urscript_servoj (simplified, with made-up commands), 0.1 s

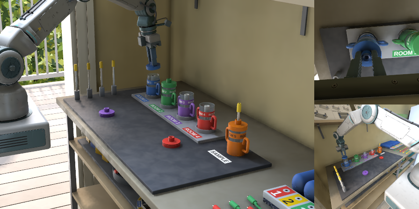R joints -24 51 0 62 -4 59 25, 691 265 175, 15 0 -99, 2 -100 1, 18. Torso joints 539. Base. Camera -118 -1502 656, 40 86 -33, 91 -42 0
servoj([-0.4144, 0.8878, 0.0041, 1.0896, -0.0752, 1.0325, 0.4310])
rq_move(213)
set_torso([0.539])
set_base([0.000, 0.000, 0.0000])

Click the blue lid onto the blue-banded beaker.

servoj([-0.4138, 0.8839, 0.0053, 1.1156, -0.0740, 1.0023, 0.4327])
rq_move(227)
set_base([0.000, 0.000, 0.0001])
